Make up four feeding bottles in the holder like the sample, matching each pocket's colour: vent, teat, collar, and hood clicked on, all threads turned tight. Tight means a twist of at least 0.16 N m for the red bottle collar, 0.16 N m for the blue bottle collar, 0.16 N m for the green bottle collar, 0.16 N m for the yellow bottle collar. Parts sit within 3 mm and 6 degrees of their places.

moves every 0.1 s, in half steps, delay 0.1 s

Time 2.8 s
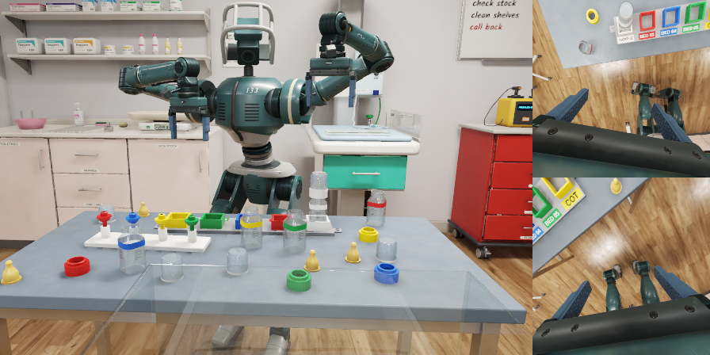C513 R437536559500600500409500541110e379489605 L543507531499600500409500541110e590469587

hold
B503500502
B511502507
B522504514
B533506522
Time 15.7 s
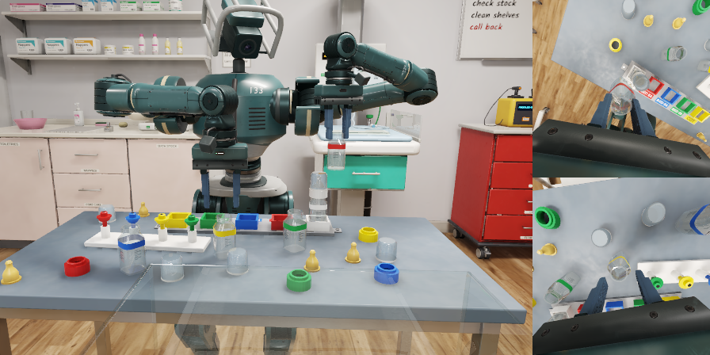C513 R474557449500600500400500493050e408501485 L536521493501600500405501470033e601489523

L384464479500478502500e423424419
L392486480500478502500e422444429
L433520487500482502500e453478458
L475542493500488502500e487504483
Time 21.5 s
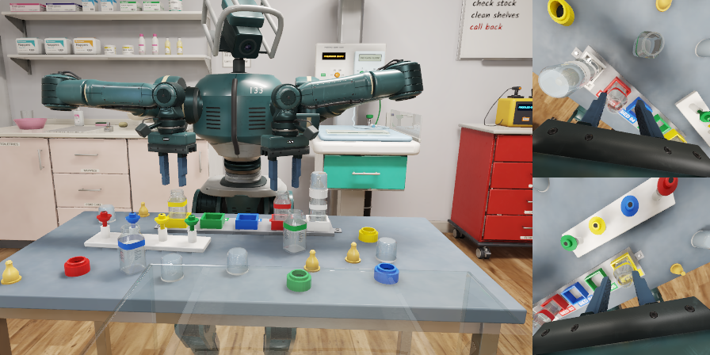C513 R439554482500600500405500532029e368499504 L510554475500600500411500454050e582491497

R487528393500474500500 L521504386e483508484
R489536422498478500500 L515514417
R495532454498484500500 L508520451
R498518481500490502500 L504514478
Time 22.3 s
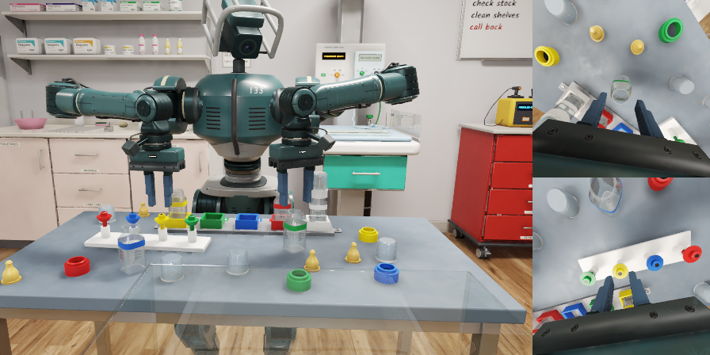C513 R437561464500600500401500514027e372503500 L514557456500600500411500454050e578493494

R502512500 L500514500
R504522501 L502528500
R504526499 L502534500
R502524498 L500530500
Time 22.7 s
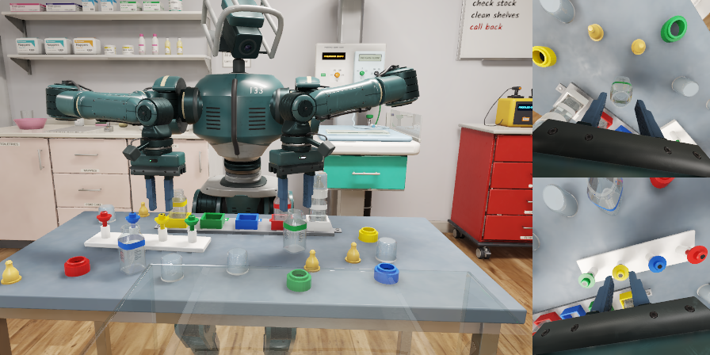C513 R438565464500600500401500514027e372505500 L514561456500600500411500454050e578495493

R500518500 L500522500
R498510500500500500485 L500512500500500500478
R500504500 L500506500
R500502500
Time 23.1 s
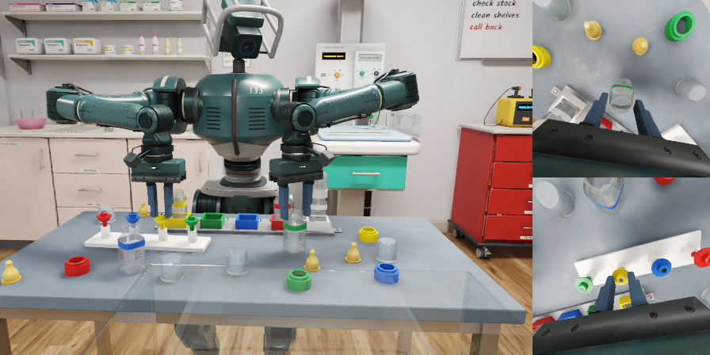C513 R438568464500600500401500514015e372506499 L514565456500600500411500454037e578497493

hold
hold
R500500500500500500496
R500494500 L496496501500506500493
R500464500 L479478514500528500504
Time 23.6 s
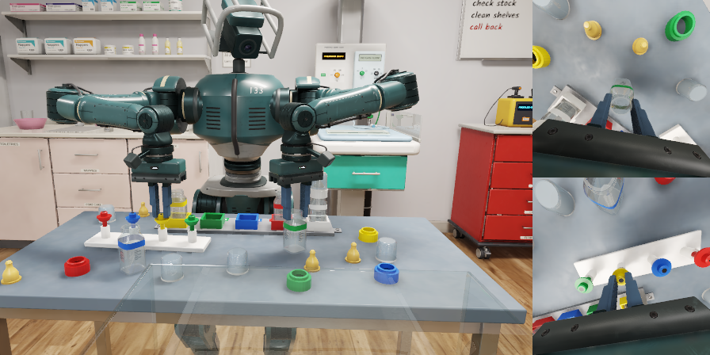C513 R438567464500600500401500514015e372506499 L514565456500600500410500455033e578497493

R501428506e497462505 L458458528500554500500
R503408537500496500500e491450513 L432446545500566500500
R506406571502492500500 L418444555502566500500
R509422596502492500500 L429466547502552500500
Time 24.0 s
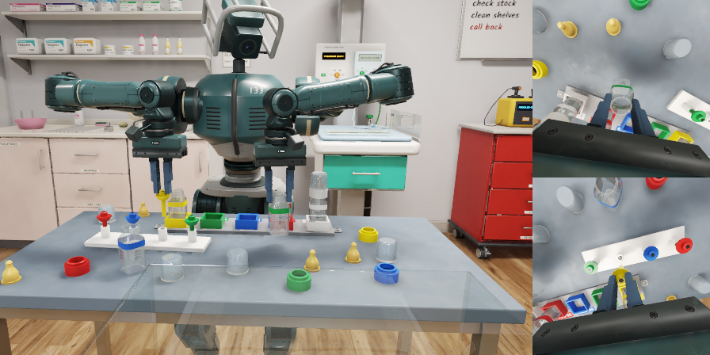C513 R438549472500600500401500511015e370497502 L500554465500600500400500499033e571492489

R511442606502492500500 L452490533500536500500e464490485
R510474590502492500500 L476500518500520500500e483494493
R507500567502494500500 Le494494499
R503508535
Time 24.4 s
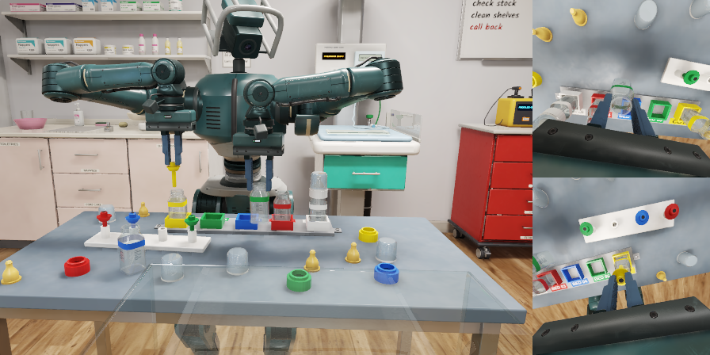C513 R440542491500600500400500506015e367493505 L494553470501600500401501517033e566490487

hold
hold
hold
R500512500
R500526502
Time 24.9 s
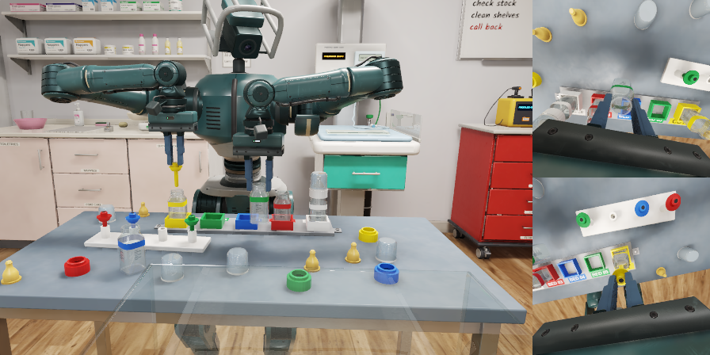C513 R440543492500600500400500506015e367494506 L494553470501600500401501516033e566490487

R500542502
R500550500
R500550500e498518498
R500542500
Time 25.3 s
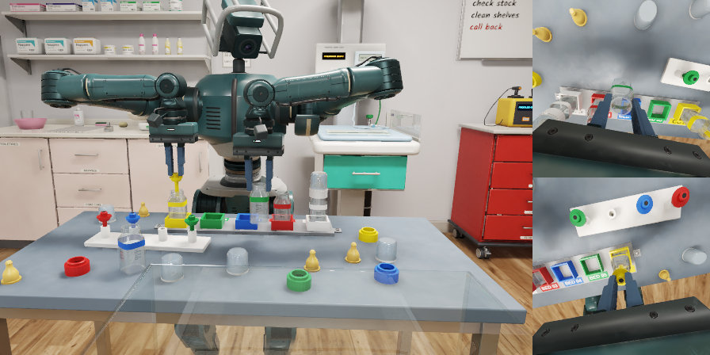C513 R440552492500600501400500506015e367498505 L494553470501600500401501516033e566490487

R500528500
R500516500498500500512
hold
R500502500
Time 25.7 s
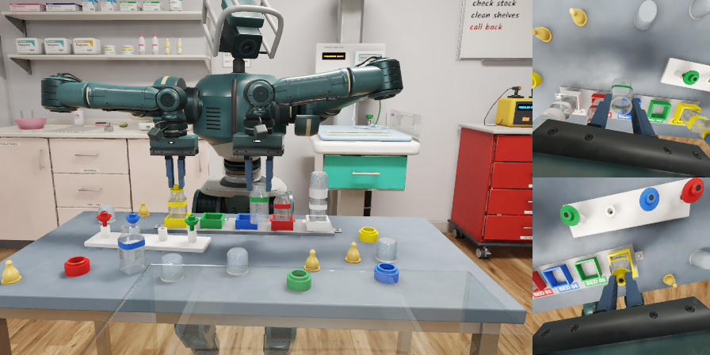C513 R440558492500600500400500506021e366500505 L494553470501600500401501516033e566490487

hold
R500496500
R496474497
R486456489 L495500503
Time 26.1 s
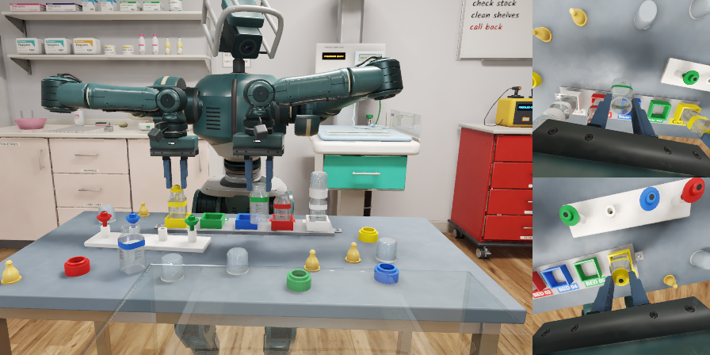C513 R440557492500600500400500506027e366499505 L494553470501600500401501516033e566490487

R449468467 L479498514
R411494443 L456496528
R392514431 L425494548
R392524431e456520554 L403492564
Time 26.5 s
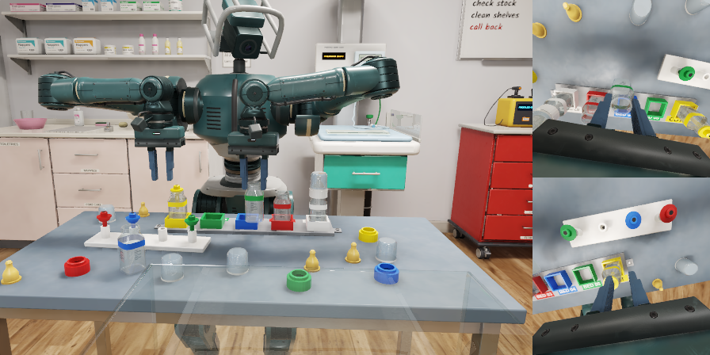C513 R427552483500600500400500506027e357501515 L487552474501600500401501516033e558489484

R395530434e466514546 L401494568500500502500
R406532442 L410498561
R433530458 L434508544
R464528476 L460514525
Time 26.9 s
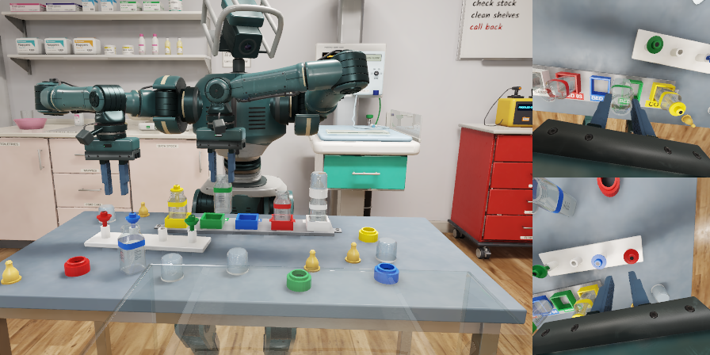C513 R406559470501600500400501506027e352504522 L466551488500600500401500516033e539486481

R486516489 L484512511
hold
hold
hold
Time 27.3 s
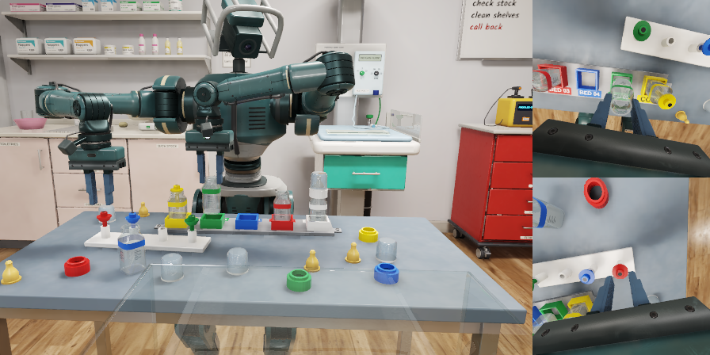C513 R403561468500600500400500506027e352505523 L463554490500600500401500516033e537487481

hold
R502510498 L500506500
R504522499 L500514500500502500500
R504528501 L500524500
R502526500 L500530500
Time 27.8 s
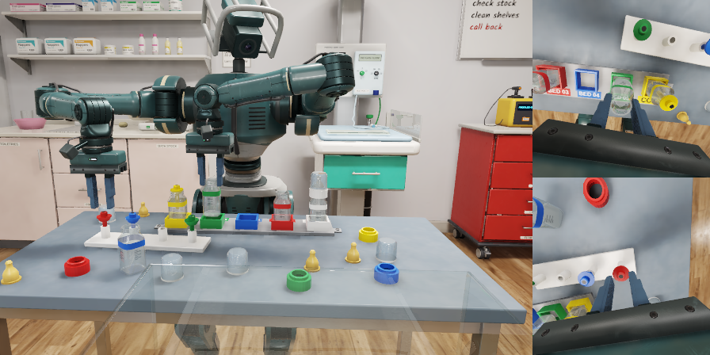C513 R403565468500600500400500506027e352506522 L463556490500600500401500517033e536489480

R500518500 L502530500
R498510500500500500485 L500528500e494508499
R500504500 L500518500
L500508500500500500517
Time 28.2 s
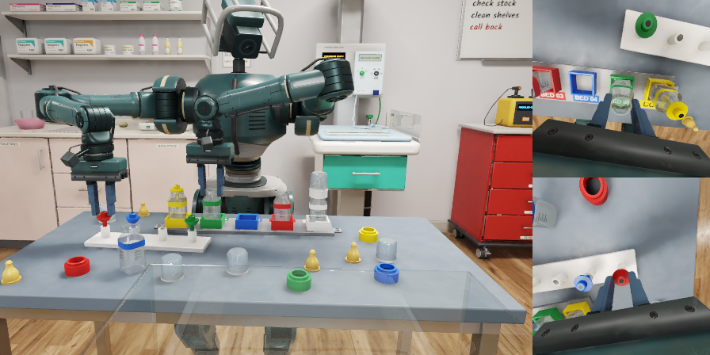C513 R403568468500600500400500506017e352508522 L463562490500600500401500517033e535491480

hold
R500500500
hold
R500496500500500500496 L500496500
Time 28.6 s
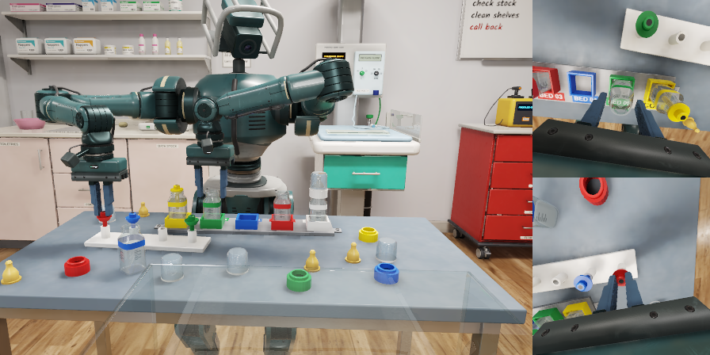C513 R403568468500600500400500506015e352508522 L463563490500600500401500517050e535491480

R500474500 L500478500
R502444500 L506462493500500500489
R512410502 L533460468500498500500
R527394506e511456488 L561468439500494500500
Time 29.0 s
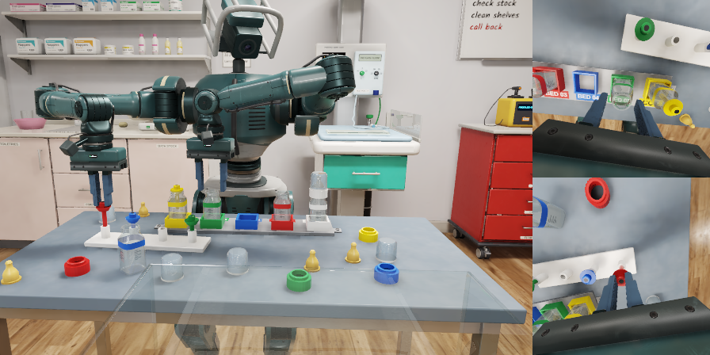C513 R404557468500600500400500506015e352504522 L466556487500600500401500517039e540489480

R571422512 L581492421500494500500
R610464520 L589516412500494500500
R630486524 L592526406
R632490525e568480428 L594526409500496498500
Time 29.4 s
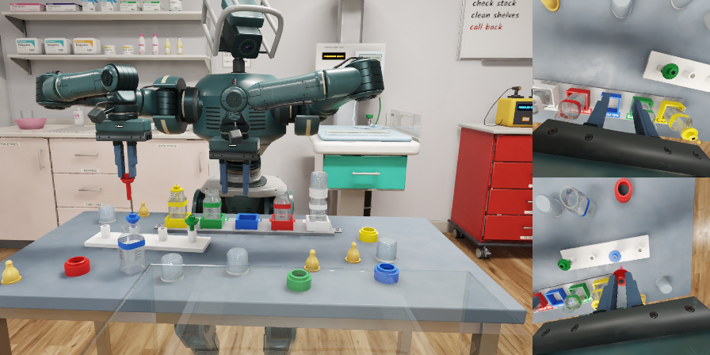C513 R425545472499600500400499506015e361497510 L485557468499600500401499512039e558492483

R629492526e577478430 L592524410500494498500
R630494524e587476434 L590524410500494500500
R632494525e599480436 L592524408500494500500
R630494524e605484444 L592524410498494500500
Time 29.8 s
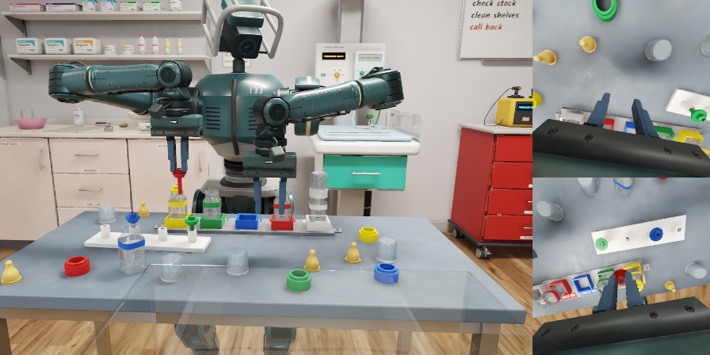C513 R453544477499600500400499506015e381492496 L505562448500600501400499508039e569497487

R628492524500500498500e613482454 L581526421498496500500
R628492524e615482464 L566526434498496500500
R629492526e622486474 L544526454498496498500
R629492526e622490484 L524522474
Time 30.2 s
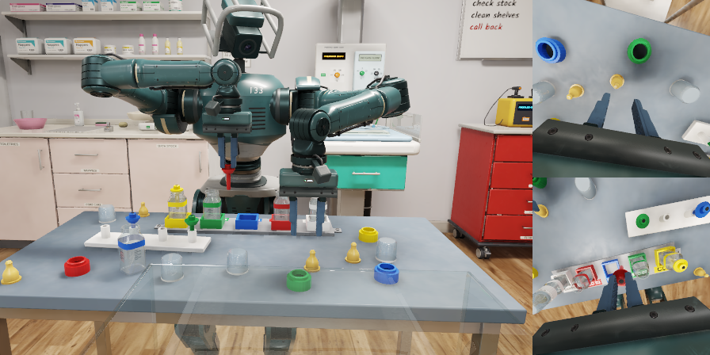C513 R482542483499600500400499506015e407489487 L520568434500600500400500505039e571501488

R624494523e622494494 L508512489500498500500
R612498521e607496503
R580508516
R549516510
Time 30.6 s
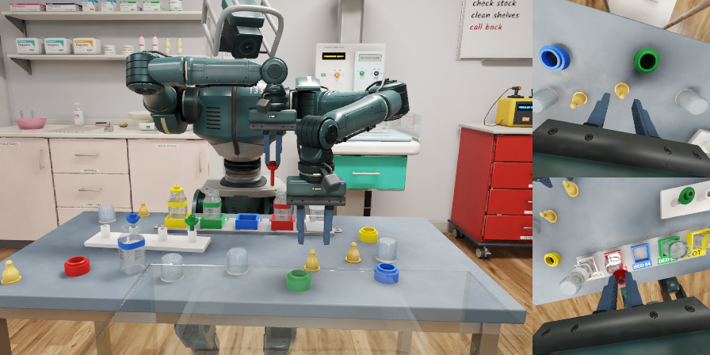C513 R505542488499600500400499506015e431488487 L521570433500600501400500504039e571502487

R520512502
hold
hold
hold
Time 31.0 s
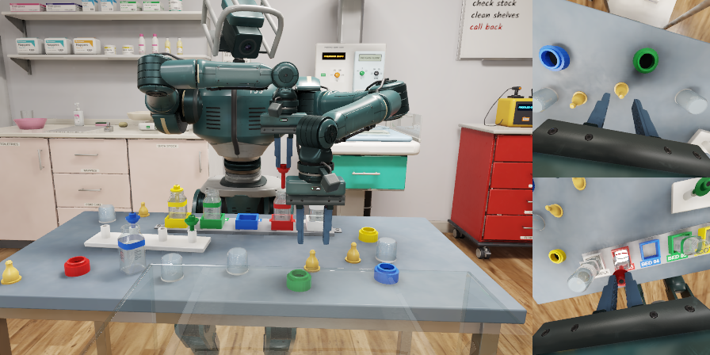C513 R508543488500600500400500506015e433489488 L521570433500600500400500504039e571502487

hold
R500512500 L500522498
R498526502 L499542496
R500540502 L500554498
R500550502 L500550500
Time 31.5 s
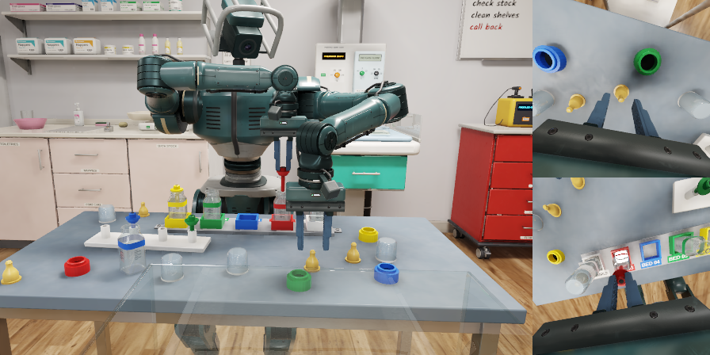C513 R508547488500600500400500506015e433491487 L521576432500600500400500504039e570506487

R500550502 L500536500
R500540500 L498520500498500500482
R500526498
R500516500500500500512 L500502500
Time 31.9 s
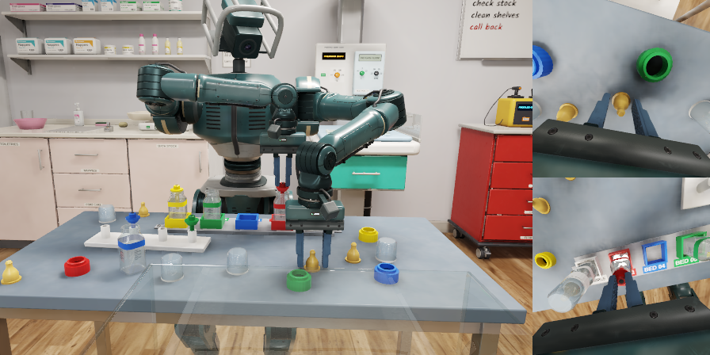C513 R508557488500600500400500506015e433495486 L521582432500600500400500504029e569508486

hold
hold
L500500500500500500494
R498496500
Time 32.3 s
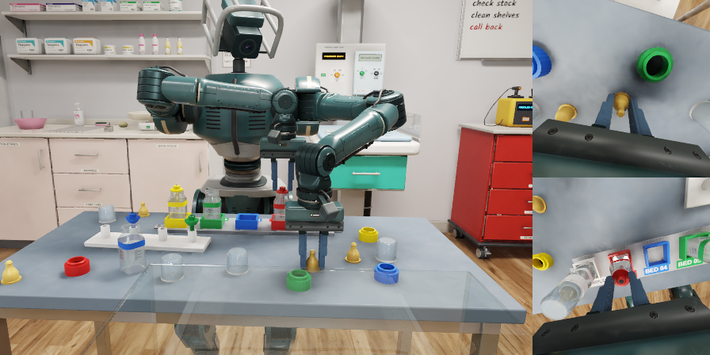C513 R508558488500600500400500506027e433496486 L521583432500600500400500504025e569508486

R495478497
R484460491 L500496502
R444470472 L497478505
R406490452 L492454509e504470503
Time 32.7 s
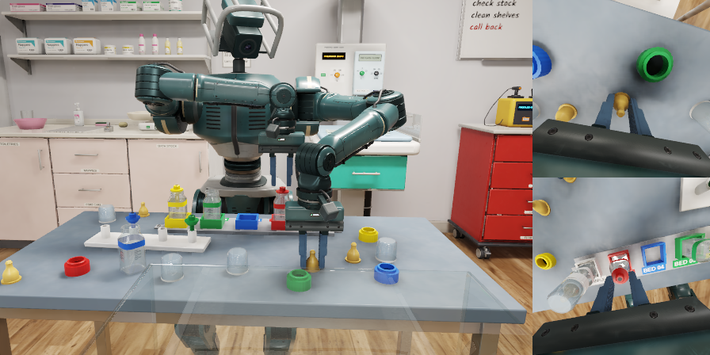C513 R505553487500600500400500506027e427493486 L521582432500600500400500504025e570507487

R385506442 L483426515
R383514442 L477404524
R383518442 L478398528
R383520442 L478406526
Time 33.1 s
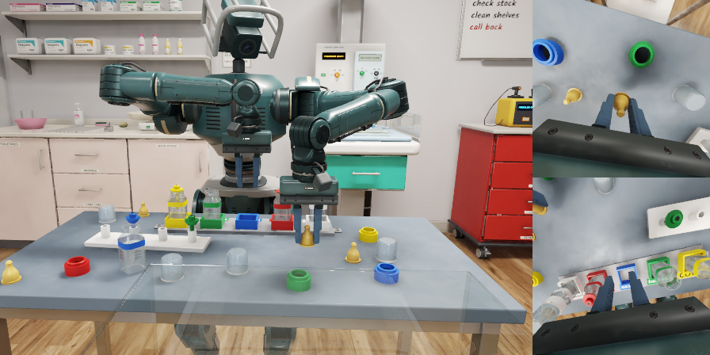C513 R480554474501600500400501506027e403496486 L517564436500600499400500504025e571498488

R391522445e414512523 L482434521
R406522452e432508523 L485462515
R435524467 L492484509
R463522480
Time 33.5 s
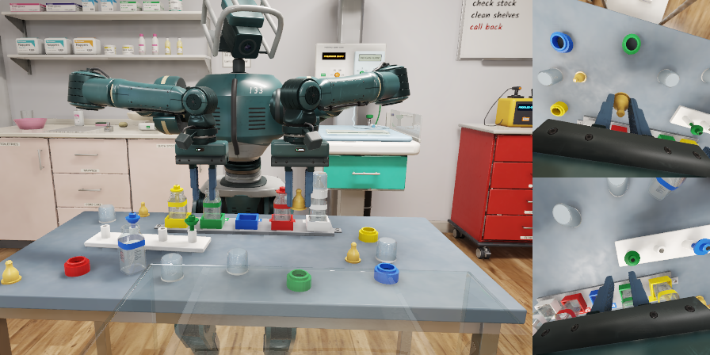C513 R458559463501600500400500506027e388499491 L513552441500600500400500504025e571493489

R484514491
hold
hold
hold
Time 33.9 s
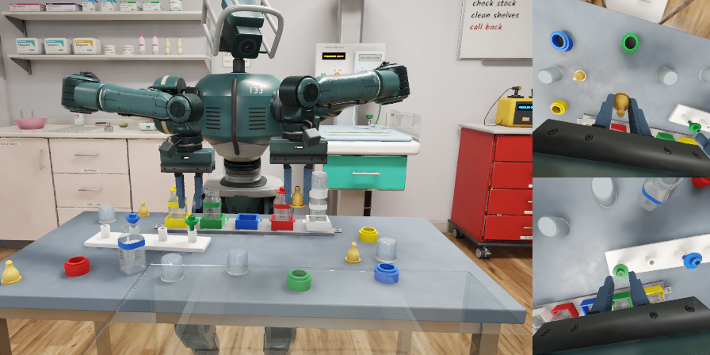C513 R455561462500600500400500506027e386500491 L513552441500600500400500504025e571493489

hold
R502510500
R502522500
R502528500
R500526500
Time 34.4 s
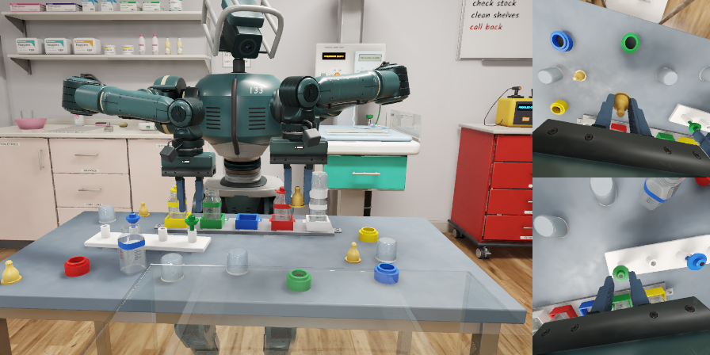C513 R455565462500600500400500506027e387501491 L514552441500600500400500504025e571493489

R500518500
R500510500500500500485
hold
hold
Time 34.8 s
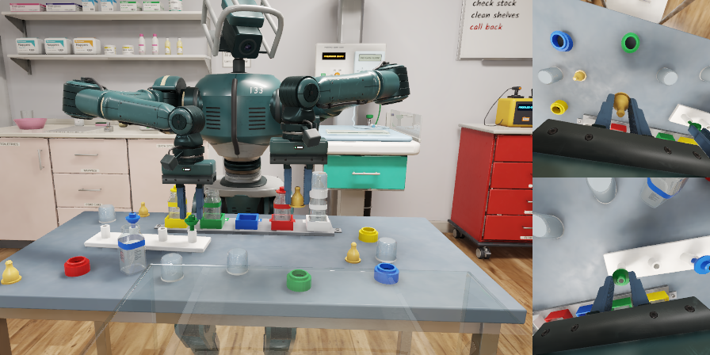C513 R455568462500600500400500506018e387503491 L514552441500600500400500504025e571493489

hold
R500496500
R500476500
R500450502500500500496
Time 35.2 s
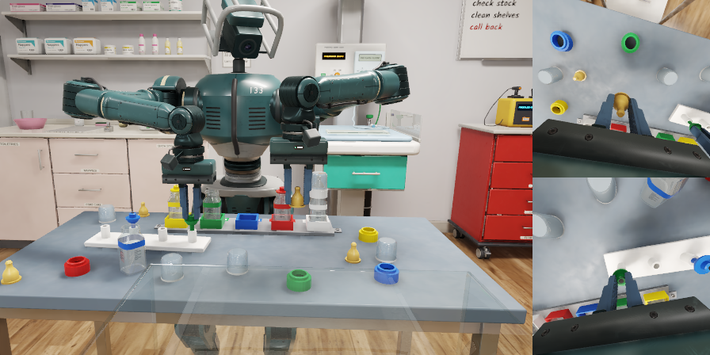C513 R455566462500600500400500506015e387502491 L514552441500600500400500504025e571493489

R501414506 L500498500
R506390520
R517406558e500444512
R527440597
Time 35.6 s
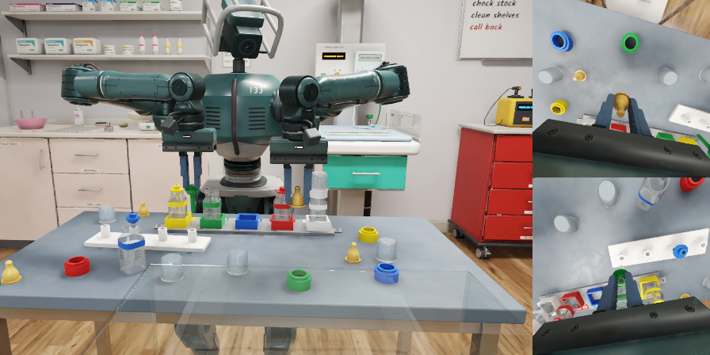C513 R457546468500600500400500506015e386492493 L514551441500600500400500504025e571493489

R531464610
R528478604
R518500571
R511516539
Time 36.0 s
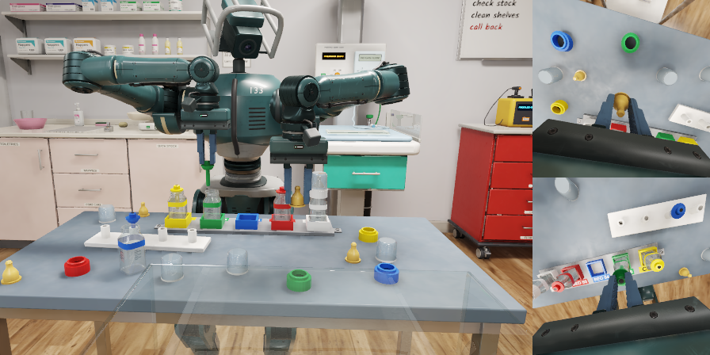C513 R462541488500600499400500506015e387487494 L514551441500600500400500504025e571493489

R505516517
hold
hold
hold
R500512500
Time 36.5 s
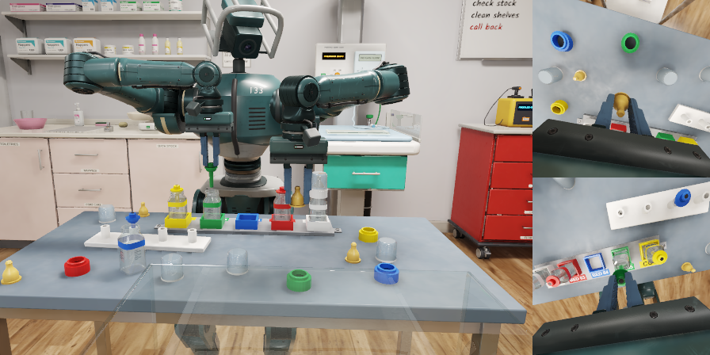C513 R463543490500600500400500506015e388487493 L513551441500600500400500504025e571493489

R500526502
R500542502
R502552500e499520494
R502550500e501518494
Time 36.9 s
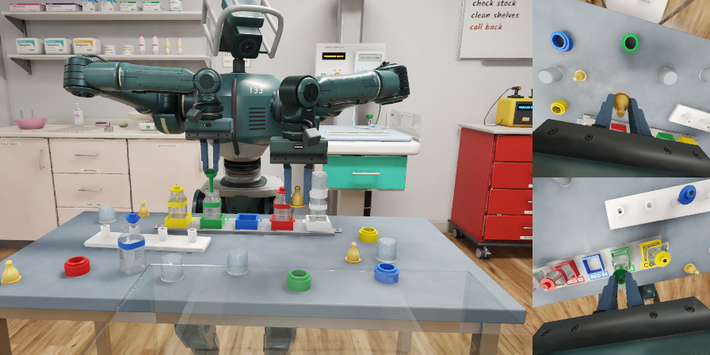C513 R463550491500600500400500506015e388491492 L513551441500600500400500504025e571493489

R500542500
R500528500
R500516500500500500512
R500506500
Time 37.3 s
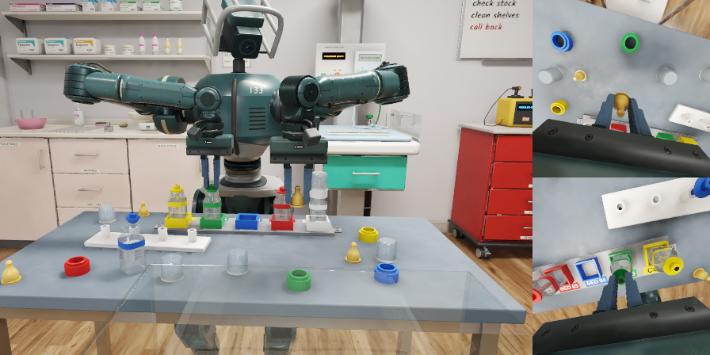C513 R463558491500600500400500506015e388494491 L513551441500600500400500504025e571493489

hold
hold
R500496500
R500480500
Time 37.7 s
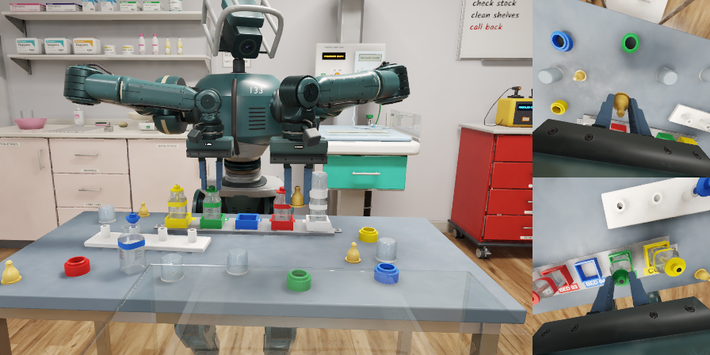C513 R463558491500600500400500506027e388494491 L514551441500600500400500504025e571493489

R495462493500502500523
R479454463500512500500
R462460427500524500500
R448482402500530500500
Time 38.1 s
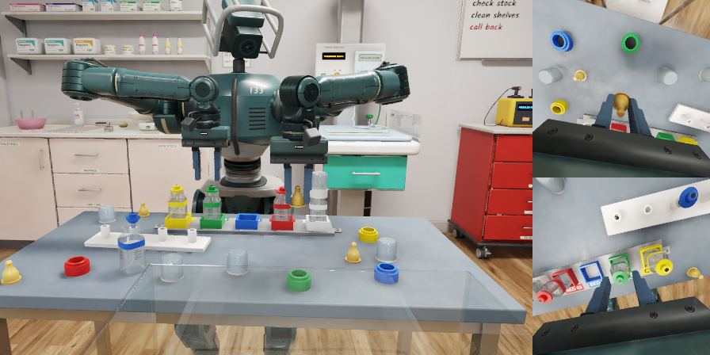C513 R459549482500600500401500515047e385491494 L514551441500600500400500504025e571493489

R441504390500532500500e475508511 L495500503
R438514383500532500500e482514507 L477500522
R436514381500532500500e494514501 L454498544
R438516383498530502500 L431494568
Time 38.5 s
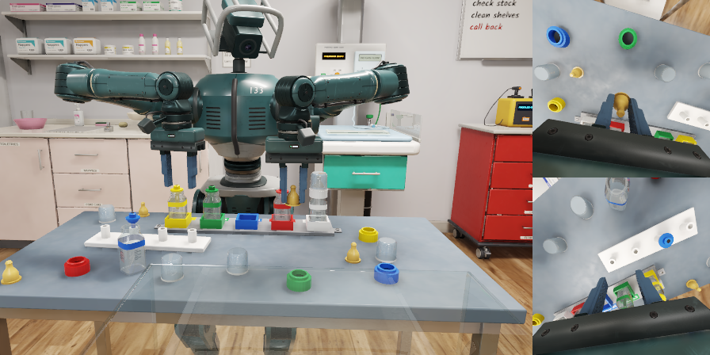C513 R446551458501600501408500538050e381494495 L509551445500600500400500504025e570492489

R439516386498532502500 L414492585e467478489
R445518399500532500500 L406494591
R454518413498530500500 L406494593
R471520441498524502500 L406494593
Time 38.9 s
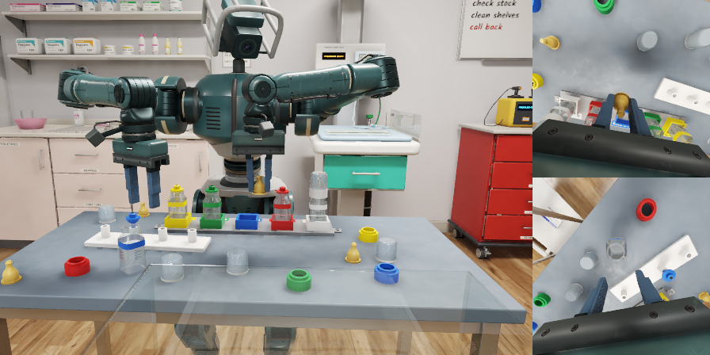C513 R434555436501600501419500559050e385498492 L489550465501600500400501504025e560488485

R486520469498516502500 L406494591
R495514487498508502500 L408494590e419476488
L413496586
L436508565
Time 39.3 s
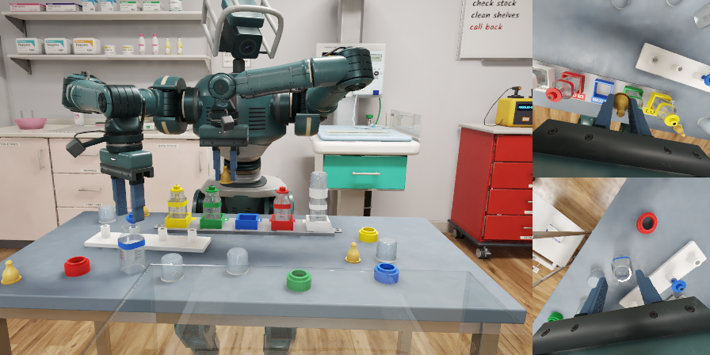C513 R431557431500600500424500565050e387499491 L469549484501600500400501504025e543483482

R502500500500500500500 L460518539
L482514517
hold
L500500500
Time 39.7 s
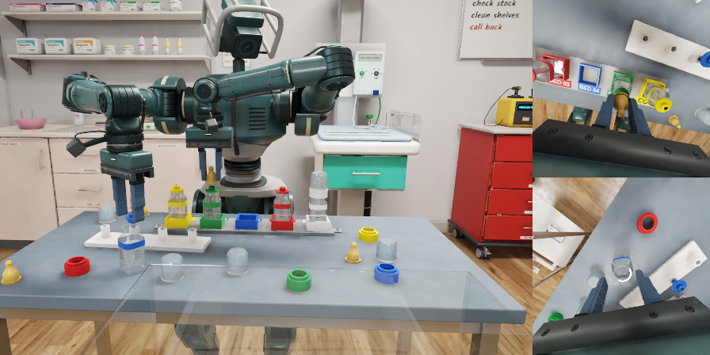C513 R432557431500600500424500565050e387499491 L463552490500600500400500504025e537484482

hold
R500502500
R498512502 L500504500
R496526501 L500508500
R496534501 L500514500
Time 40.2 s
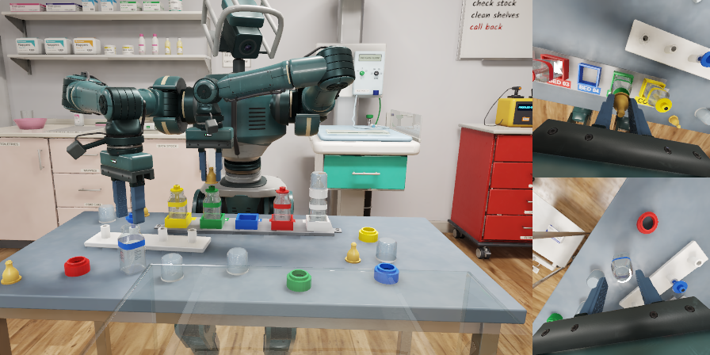C513 R431560431500600500424500565050e386501491 L463552490500600500400500504025e536485481

R498532500 L500516500
R500522500 L500516500
R500514500500500500478 L500514500
L500510500
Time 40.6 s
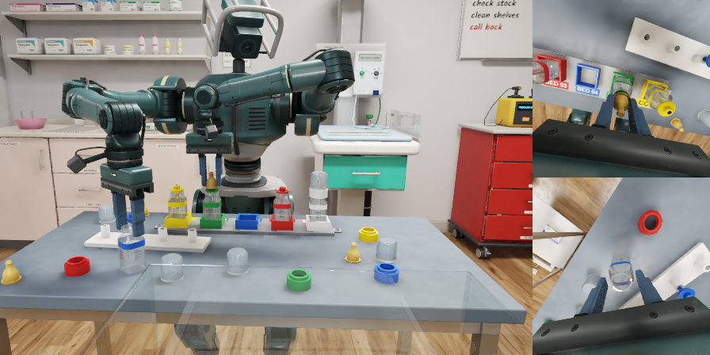C513 R431565432500600500424500565048e386503491 L463556490500600500400500504025e536486481

L500506500500500500514
hold
hold
hold
